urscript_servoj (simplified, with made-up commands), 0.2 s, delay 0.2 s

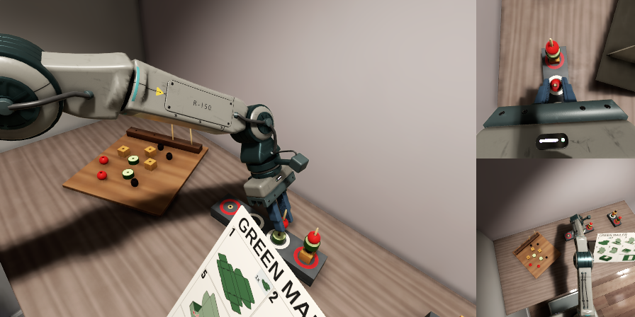R joints 17 64 -2 52 -32 56 -96, 727 -317 96, 4 -50 -87, -100 -8 0, 23. Torso joints 586. Base. Camera 363 -480 547, 61 51 -61, 68 -72 8
servoj([0.2890, 1.1173, -0.0349, 0.9062, -0.5511, 0.9811, -1.6720])
rq_move(201)
set_torso([0.586])
set_base([0.000, 0.000, 0.0000])

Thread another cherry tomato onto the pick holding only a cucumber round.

servoj([0.2869, 1.1595, -0.0410, 0.9025, -0.5565, 0.9481, -1.6515])
rq_move(208)
set_base([0.000, 0.000, -0.0002])
